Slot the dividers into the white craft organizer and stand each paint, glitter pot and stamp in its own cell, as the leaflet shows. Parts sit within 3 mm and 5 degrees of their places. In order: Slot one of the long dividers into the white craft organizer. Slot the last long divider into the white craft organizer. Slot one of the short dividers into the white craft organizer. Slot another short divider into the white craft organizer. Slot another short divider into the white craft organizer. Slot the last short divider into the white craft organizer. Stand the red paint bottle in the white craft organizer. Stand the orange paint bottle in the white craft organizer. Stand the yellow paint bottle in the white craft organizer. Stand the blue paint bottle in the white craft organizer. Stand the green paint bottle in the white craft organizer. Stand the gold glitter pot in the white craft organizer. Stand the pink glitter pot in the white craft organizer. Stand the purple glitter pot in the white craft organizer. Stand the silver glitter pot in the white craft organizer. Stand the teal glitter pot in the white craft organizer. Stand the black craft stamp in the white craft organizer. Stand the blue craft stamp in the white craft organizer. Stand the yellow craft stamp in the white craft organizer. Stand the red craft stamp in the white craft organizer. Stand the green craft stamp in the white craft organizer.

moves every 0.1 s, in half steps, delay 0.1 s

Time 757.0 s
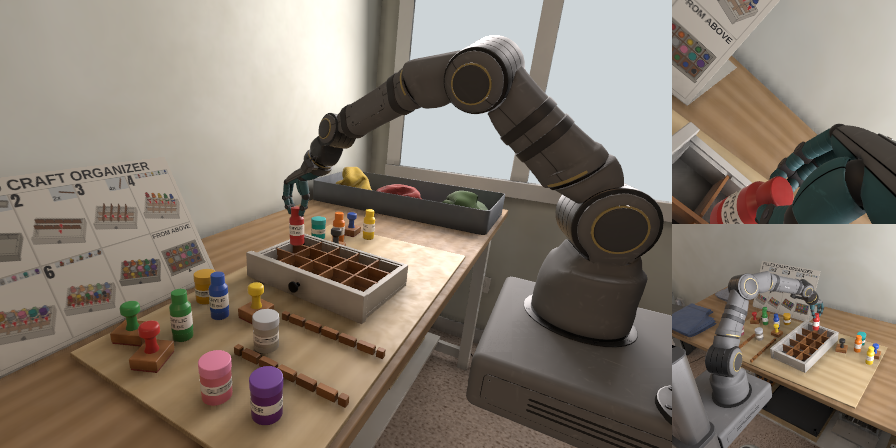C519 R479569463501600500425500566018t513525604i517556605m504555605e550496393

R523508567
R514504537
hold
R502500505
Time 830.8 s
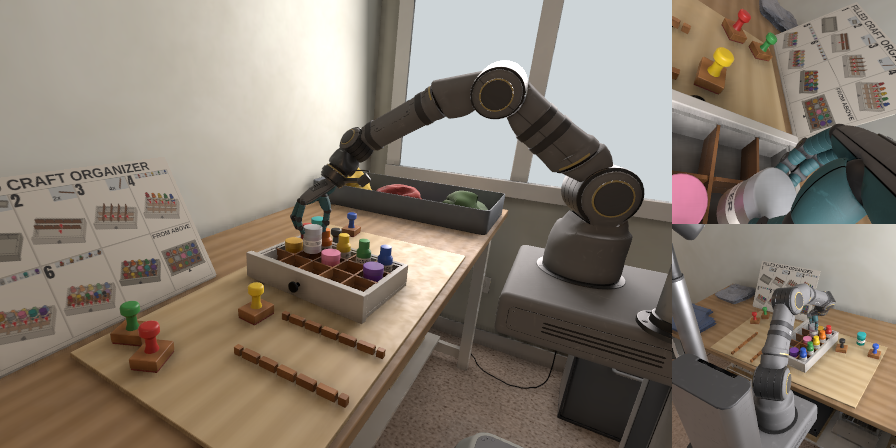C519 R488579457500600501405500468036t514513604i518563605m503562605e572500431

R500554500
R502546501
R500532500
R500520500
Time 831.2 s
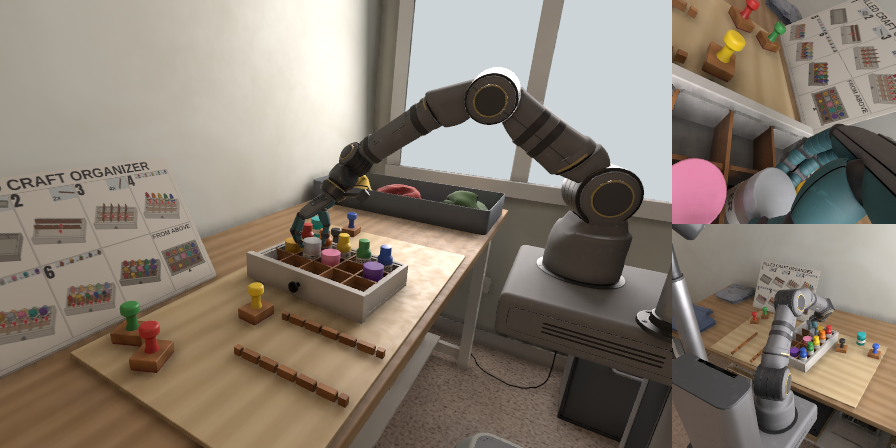C519 R487587457500600502405500468036t514513604i518563605m503562605e570502432

R500510500
hold
Rt500520496m500494498
hold
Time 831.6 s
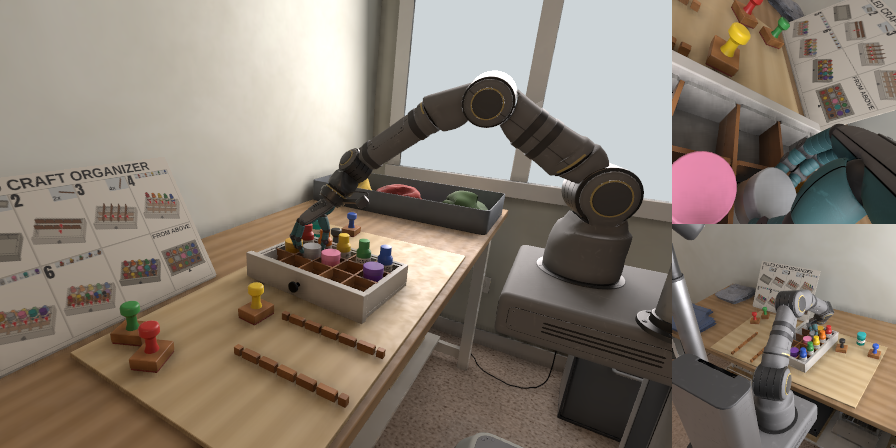C519 R487590457500600502405500468036t514513604i518563605m503562605e569504433

hold
Rt501510499i499493499m500497499
R502498501499502502500t501500500i500500501m501500500
Rt501499500i500501500m500501500
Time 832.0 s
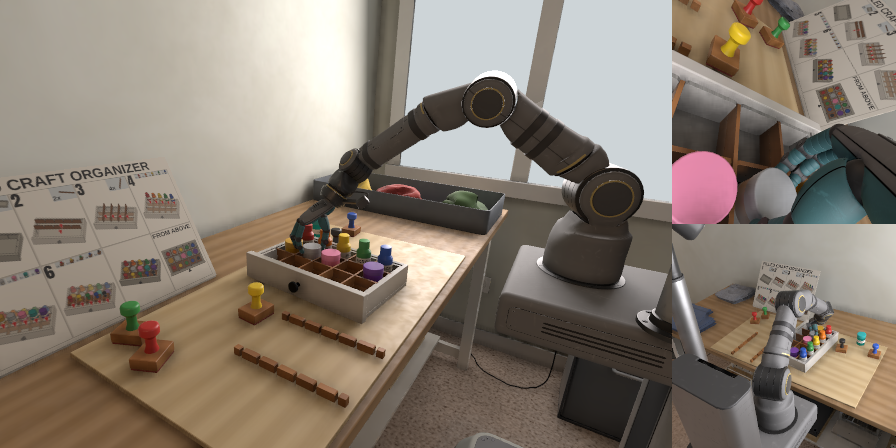C519 R487590457500600502405500468037t513513604i518563605m503562605e569504433

Rt500499500i500501500m500502500
R501498503500502500500t500498500i500502499m500502500
R499494502t500498500i500503500m500503500
R501468503500504500500t500493500i500508500m500509500
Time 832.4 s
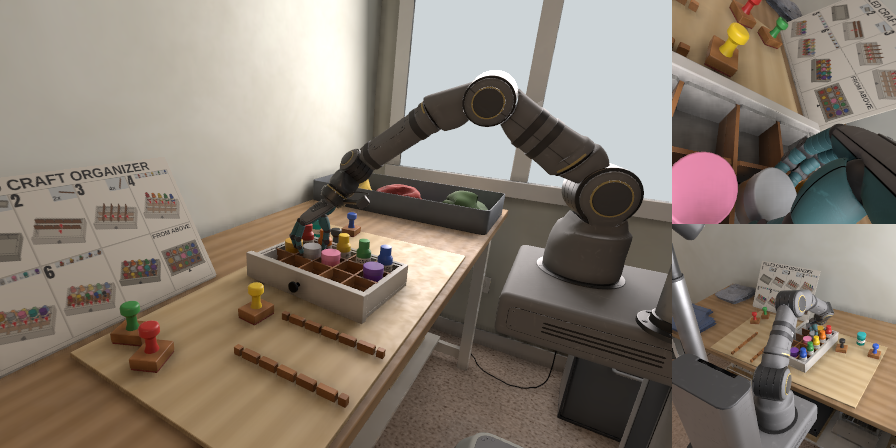C519 R487590457499600502405500469041t514511605i518565605m503564605e570503433

R501440507500506500500t499495500i500506500
R501418523500518500500
R501414544500532500500
R503428570498542499500
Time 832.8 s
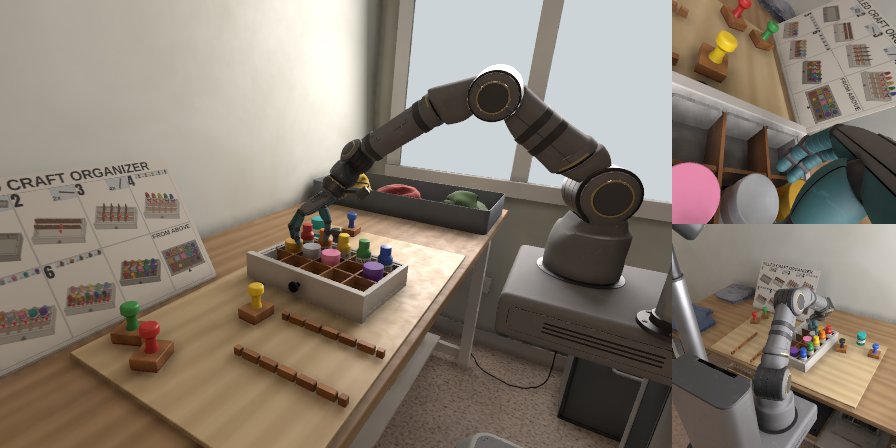C519 R487583458499600502404500473054t513506605i518572605m503572605e572500431

R504446589498548499500e501496494
R504466602498550499500
R503482608500550500500
R503496611500550500500
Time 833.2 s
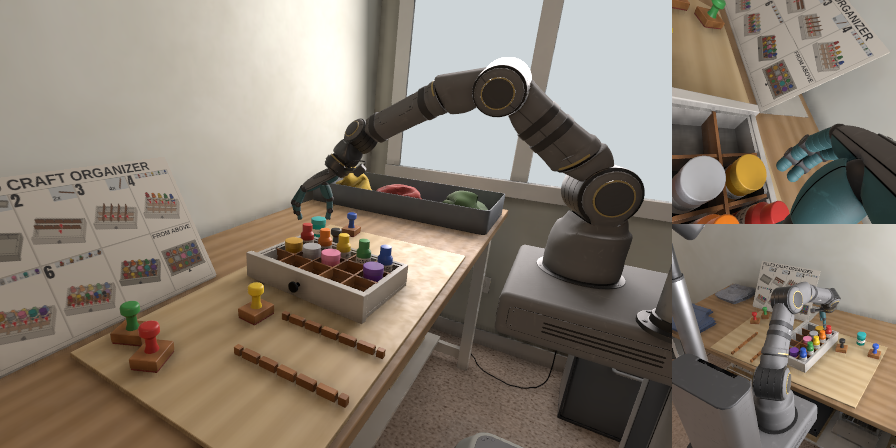C519 R488573470500600501400500497055t513506605i518572605m503573605e573499430

R503506613500550500500
R504512614500550500500
R503516613500550500500
R503520611500550500500
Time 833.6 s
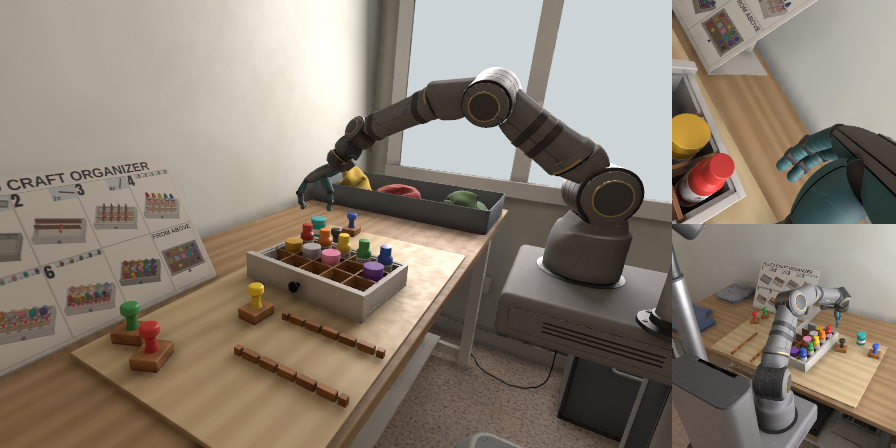C519 R488573488501600500403500524055t513506605i518572605m503573605e569504434

R504522609502548501500
R504526607502548501500
R502530601501546503500
R502534581501540503500
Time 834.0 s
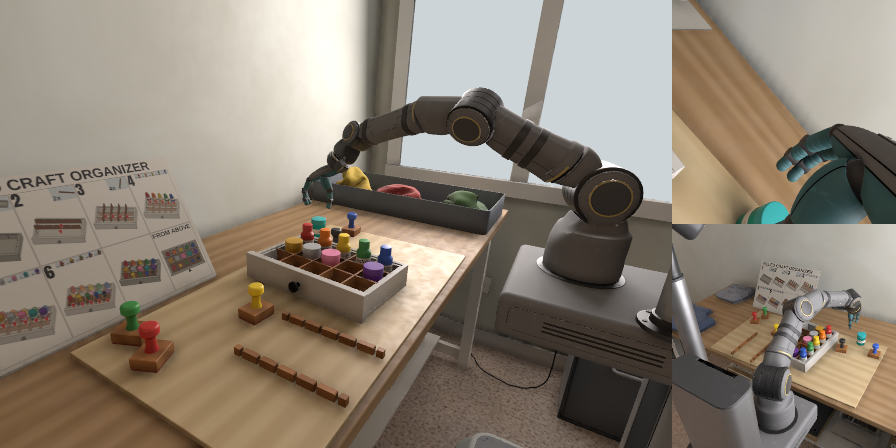C519 R489577506501600500413501549055t513506605i518572605m503573605e565513440

R502534556501530503500
R502524530500518500500
R501514514500510500500
hold
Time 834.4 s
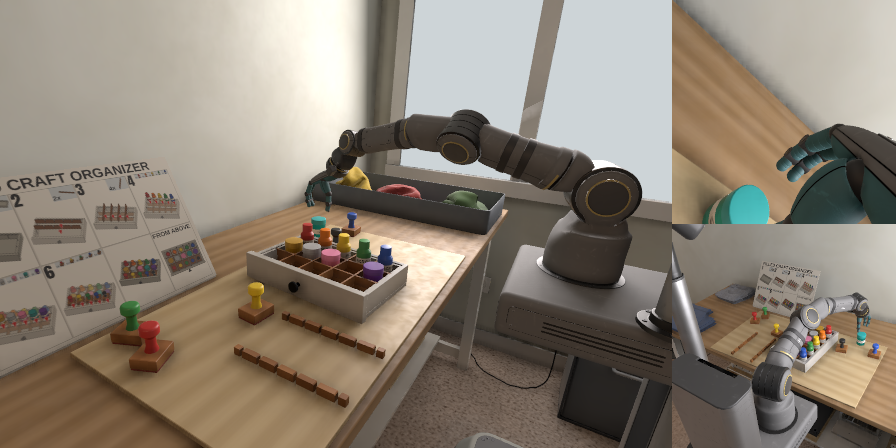C519 R489582516500600500424500565055t513506605i518572605m503573605e564523445

hold
hold
hold
hold
R502522501
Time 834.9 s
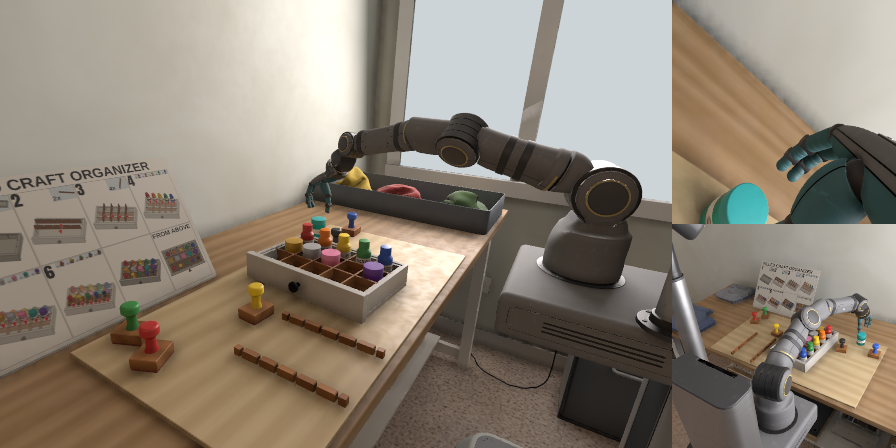C519 R489582517500600500425500566055t513506605i518572605m503573605e564524445

R500544500
R500558500
R500554500
R500536500
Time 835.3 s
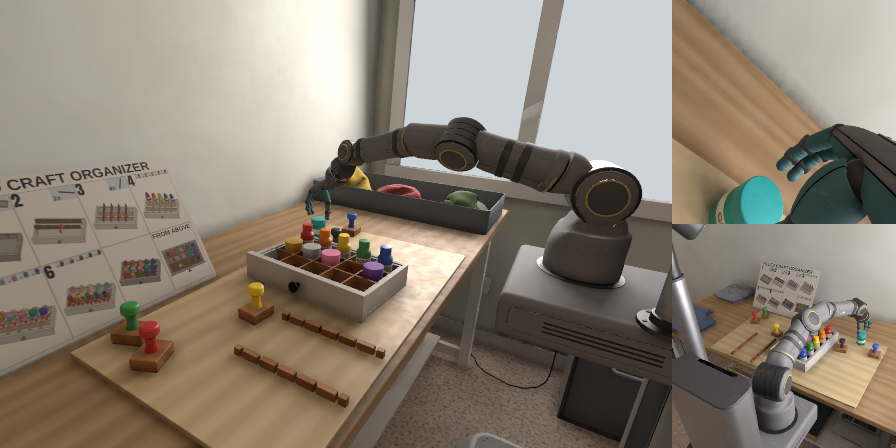C519 R489589517500600500425500566055t513506605i518572605m503573605e563526446

hold
hold
hold
R502500501
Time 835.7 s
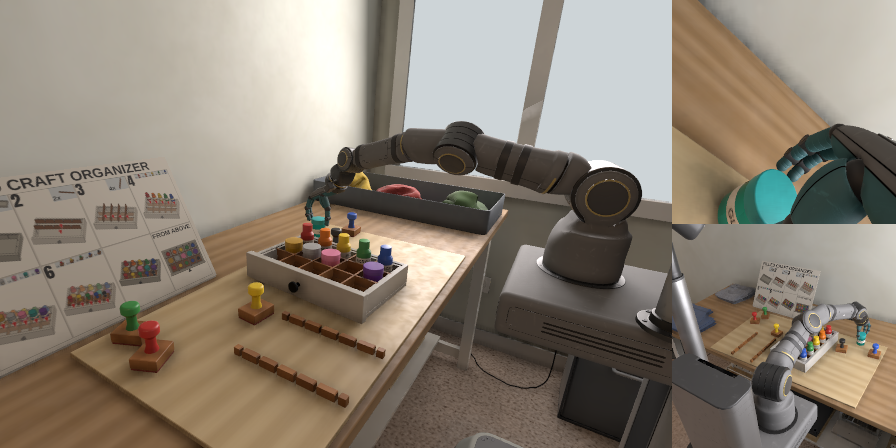C519 R489592517500600500425500566055t513506605i518572605m503573605e563528446

hold
Rt500506500i500494500m500494500
Rt500512500i500489500m500489500
Rt500503500i500498500m500499500
Rt500509499i499495499m500498499
Rt501514498i499492499m500497499
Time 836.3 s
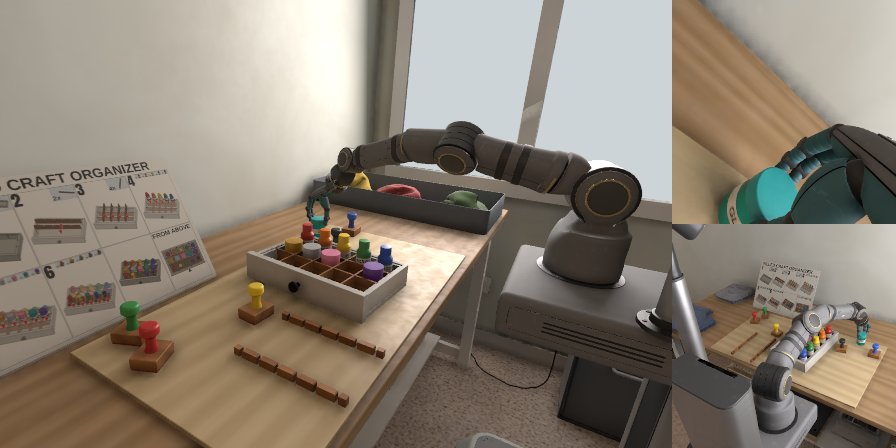C519 R489592517500600500425500566041t513512605i518565605m503566606e563528446

Rt501518496i499489498m500494498
R501482498t501516497i500489498m500496499
R503454495500498500500t501518496i500485497m500494499e499478486
R508426477500490500500e504446468
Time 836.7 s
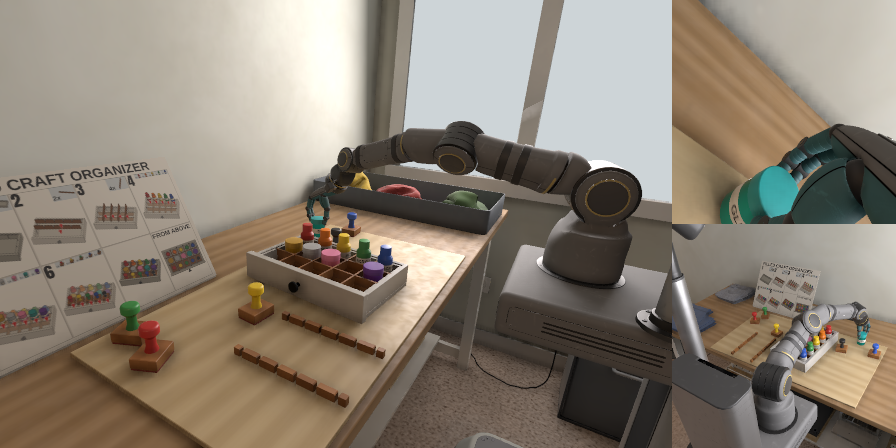C519 R489592517500600500425500566037t513516604i518565605m503565604e563528446

R516414445500478500500e512410452
R525414416500466500500t502518496e525384441
R531426392500460500500
R534436378500456500500
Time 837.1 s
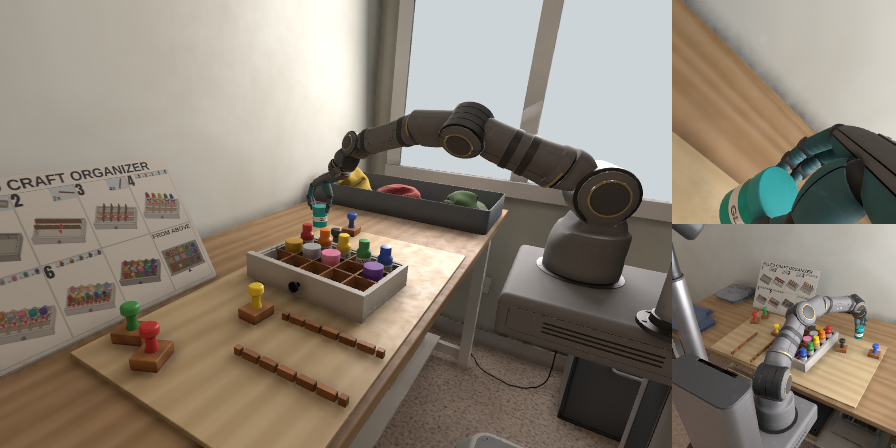C519 R491580510500600500419500559037t512515604i518565605m503564605e564516440

R536446371498454499500
R537450370498454499500
R537454370498454499500
R538456368498454499500
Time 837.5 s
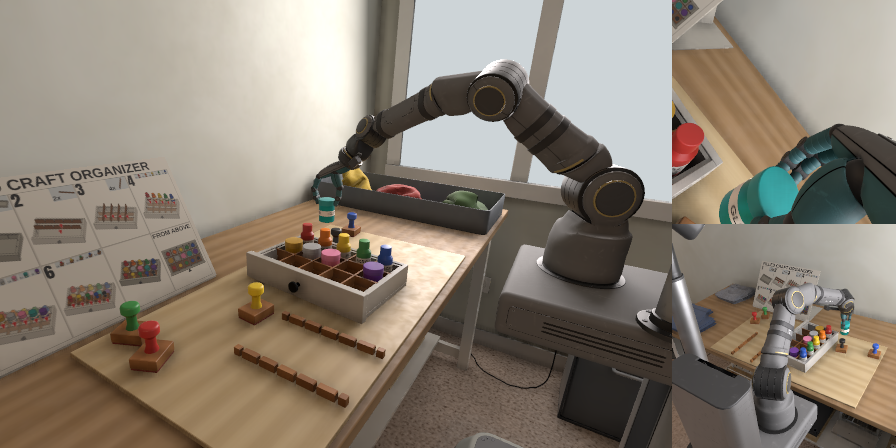C519 R496571491499600501408499538037t513515604i518565605m503564605e573498430

R538456368499454497500
R538460368499454497500
R538466368499454497500
R539482369498454499500
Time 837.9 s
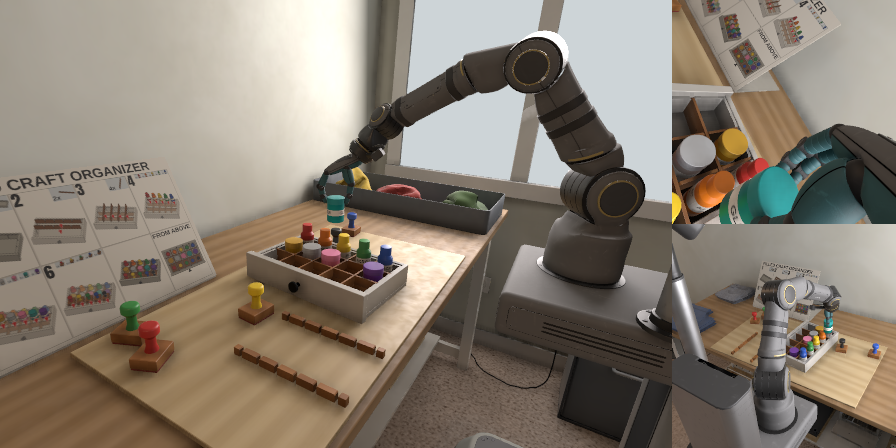C519 R502564470499600501401499514037t513515604i518565605m503564605e585487424

R539502369498454499500
R534534382498454499500
R527566403498456499500
R518584433500460500500e475512500
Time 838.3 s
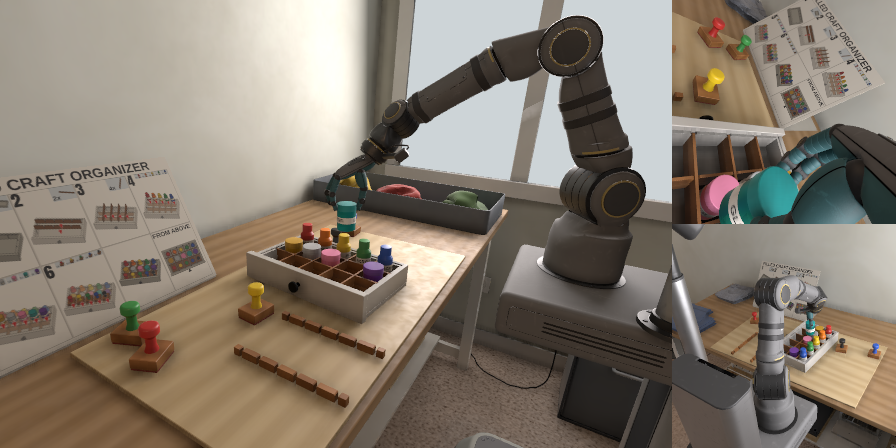C519 R508563449499600500401499489037t513515604i518565605m503564605e595481421

R511582463500468500500
R507562483500478500500
hold
hold
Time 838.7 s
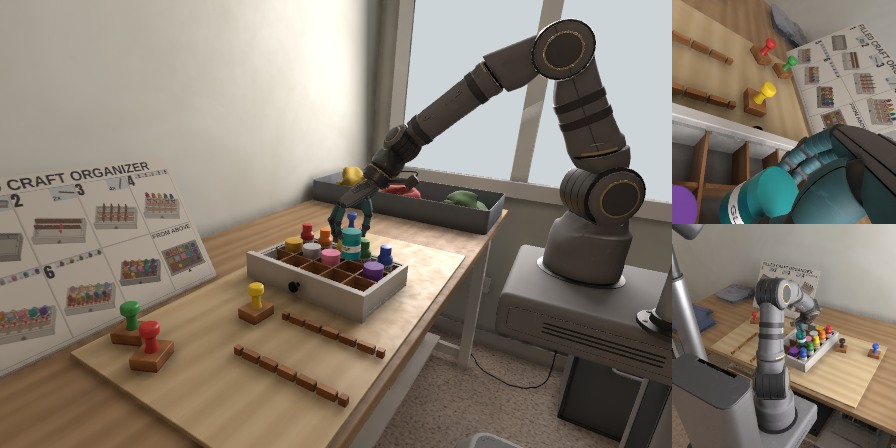C519 R510576441500600500404500471037t513515604i518565605m503564605e591483422

hold
hold
R499500502
R499502502
R504510502498500504500
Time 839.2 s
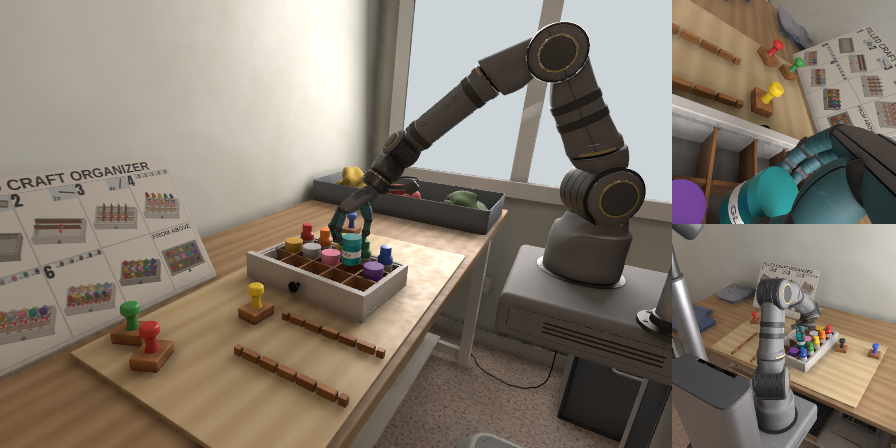C519 R510578441500600500405500469037t513515604i518565605m503564605e589484422

R506522501498500508500
R508540502
R505554503
R504558502
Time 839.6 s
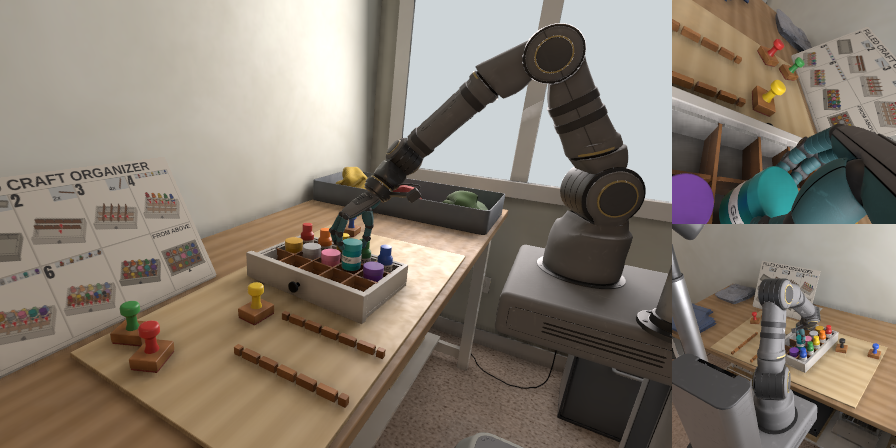C519 R511582441496600499405496469037t513515604i518565605m503564605e589484423

R501550503
R500536500
R499522502
hold
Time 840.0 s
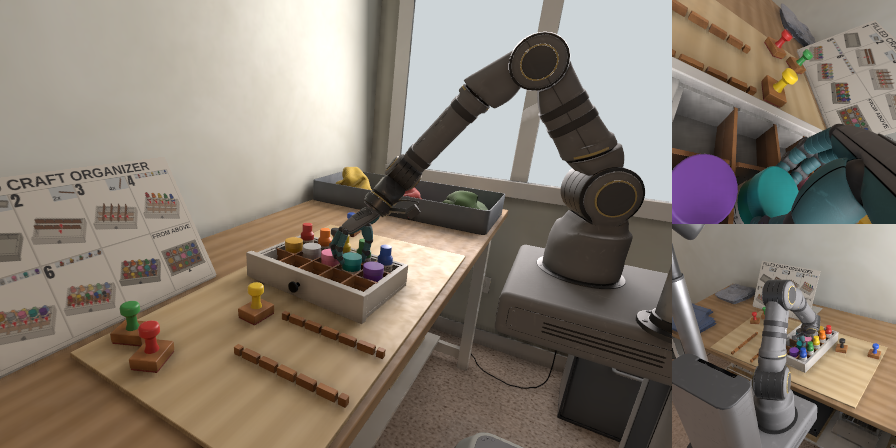C519 R511589441496600499405496469037t513515604i518565605m503564605e584487425

hold
R502500501
hold
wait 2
Rt501509498i499493499m500497499
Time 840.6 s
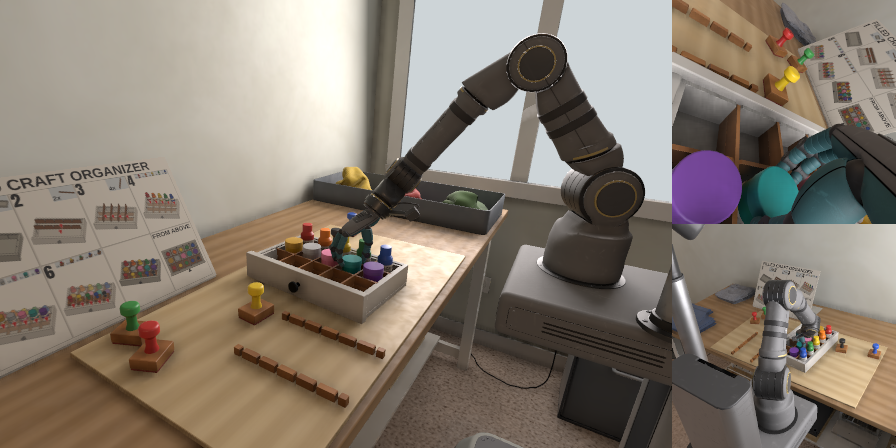C519 R511590441496600499405496469037t513515604i518565605m503564605e583488426

Rt500499500i500499500m500499500
Ri500501500m500501500
R500498500502502501500t500499500i500502500m500502500
Rt500499500i500503500m500503500
